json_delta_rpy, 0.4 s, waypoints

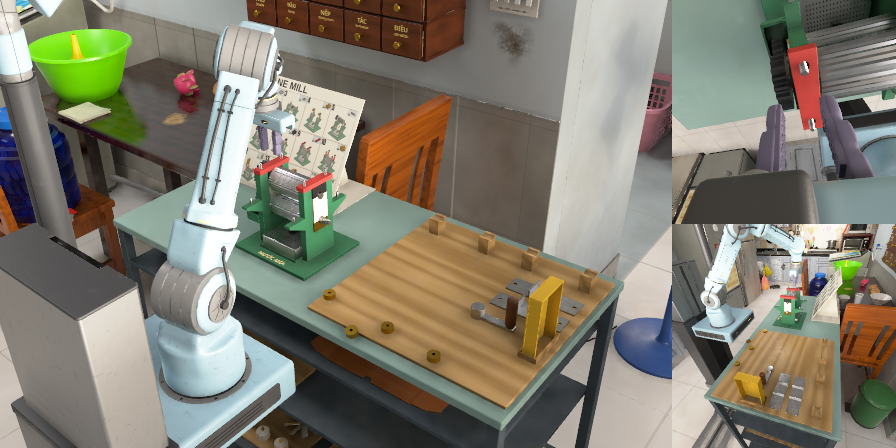R 501 261 232, -1 -1 -100, -1 -100 1, 28. Base. Camera -562 -876 955, 64 57 -52, 65 -76 -3

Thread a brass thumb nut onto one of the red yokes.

{"arm": {"position": {"x": -0.2, "y": 2.3, "z": -0.5}, "rotation": {"roll": -0.2, "pitch": 0.0, "yaw": 0.0}}, "base": {"forward": 0.1, "left": 87.2, "turn_left": 0.0}}
